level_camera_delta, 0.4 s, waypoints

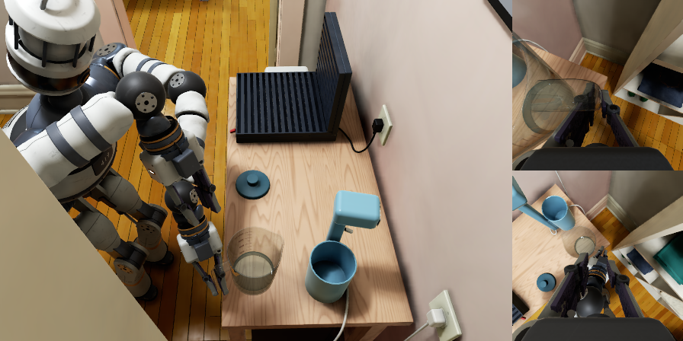R -103 577 352, 27 93 -25, -66 -1 -75, 31. L -91 837 307, 28 81 -51, -90 4 -44, 9. Camera 1654, 0 80 60, 100 0 0

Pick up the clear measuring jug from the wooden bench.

R501499500499501499500 L494518492500500498491
